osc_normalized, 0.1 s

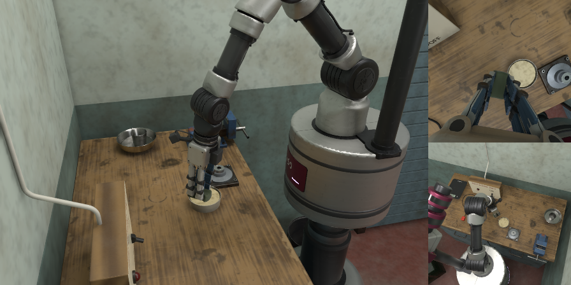R 472 65 118, 11 -8 -99, -67 -74 -1, 27. Camera 619 898 754, -19 -84 -50, -97 22 0

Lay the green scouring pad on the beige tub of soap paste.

[-0.042, -0.105, -0.010, 0.001, 0.002, 0.109, 0.58]
